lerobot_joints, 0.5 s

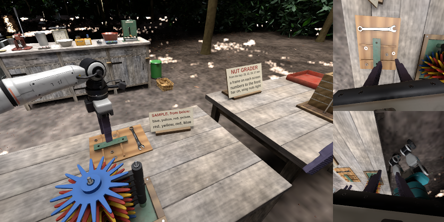R joints 115 52 -103 93 -45 91 100, 415 -191 263, -25 43 -87, -86 -51 0, 50. L joints 89 60 -88 81 -91 95 -12, 496 414 119, -5 2 -100, -55 -83 1, 47. Torso joints 324. Base. Camera 153 31 533, 78 30 -55, 35 -94 0
{"right_j1.pos": 114.6, "right_j2.pos": 52.4, "right_j3.pos": -102.8, "right_j4.pos": 92.6, "right_j5.pos": -45.4, "right_j6.pos": 91.2, "right_j7.pos": 100.5, "right_grip.pos": 39, "left_j1.pos": 89.4, "left_j2.pos": 59.8, "left_j3.pos": -87.5, "left_j4.pos": 80.9, "left_j5.pos": -90.5, "left_j6.pos": 95.2, "left_j7.pos": -12.3, "left_grip.pos": 37, "t1.pos": 324.0, "forward.pos": 0.0, "left.pos": 0.0, "turn_left.pos": 0.0}

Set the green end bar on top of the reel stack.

{"right_j1.pos": 114.6, "right_j2.pos": 52.4, "right_j3.pos": -102.8, "right_j4.pos": 92.6, "right_j5.pos": -45.4, "right_j6.pos": 91.2, "right_j7.pos": 100.4, "right_grip.pos": 39, "left_j1.pos": 84.6, "left_j2.pos": 54.9, "left_j3.pos": -87.7, "left_j4.pos": 65.9, "left_j5.pos": -91.8, "left_j6.pos": 87.2, "left_j7.pos": -34.1, "left_grip.pos": 37, "t1.pos": 324.0, "forward.pos": 0.0, "left.pos": 0.0, "turn_left.pos": 0.0}
